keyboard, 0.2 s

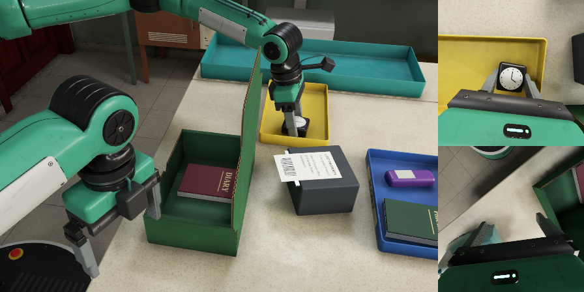R -134 451 358, 0 100 0, 58 0 82, 110. L 184 566 787, 24 97 -9, -34 0 -94, 55. Camera 586, 0 63 78, 100 0 0

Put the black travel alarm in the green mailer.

L> r4 x10
